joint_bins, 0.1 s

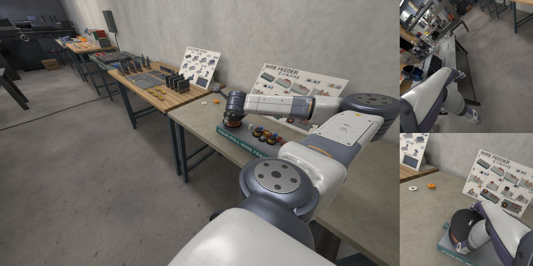R joints 78 115 -87 122 40 -79 121, 327 -665 98, 34 -19 -92, -15 -98 14, 84, tips 14 0 124, 20 102 124, 3 95 125, -13 92 122, -27 92 108. L joints 154 38 -110 50 108 -101 10, 516 365 574, 0 0 -100, -100 0 0, 96, tips 15 12 123, 21 -106 124, 4 -106 125, -13 -107 122, -28 -104 102. Torso joints 632. Base. Head -55 40. Camera 100 -71 504, 45 -63 -64, -81 -58 0

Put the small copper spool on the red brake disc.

128 128 127 128 127 129 129 184 128 128 128 128 128 128 128 128 128 128 128 128 128 128 128 128 128 128 128 128 128 128 255 128 128 128 128 128 128 128 128 128 128 128 128 128 128 128 128 128 128 128 128 128
